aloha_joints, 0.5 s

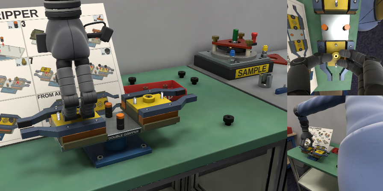R joints 120 1 -109 97 -69 29 27, 669 195 100, -3 0 -100, -93 36 3, 13, tips 0 -18 158, 15 19 160, -15 15 159. Torso joints 545. Camera 179 495 362, 66 -65 -38, -70 -71 0
[2.090, 0.025, -1.895, 1.689, -1.197, 0.510, 0.463, 0.09, 0.000, -0.018, 0.158, 0.015, 0.019, 0.160, -0.015, 0.015, 0.159, 0.545]

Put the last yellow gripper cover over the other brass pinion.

[2.097, 0.026, -1.893, 1.717, -1.196, 0.472, 0.488, 0.14, 0.000, -0.023, 0.158, 0.015, 0.023, 0.160, -0.015, 0.020, 0.159, 0.544]
